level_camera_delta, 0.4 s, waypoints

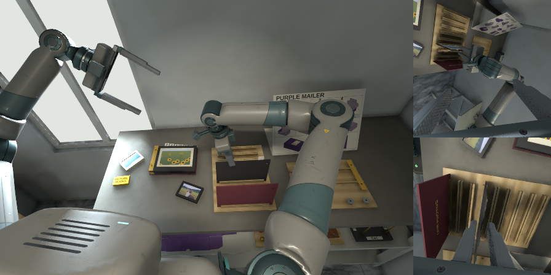R 54 735 537, 25 97 -3, -3 4 100, 23. L -211 394 557, 83 55 -15, 55 -72 42, 126. Base. Camera 907, -5 74 67, 100 6 0

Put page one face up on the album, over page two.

R510536498500500500500 L500500500 B500500500
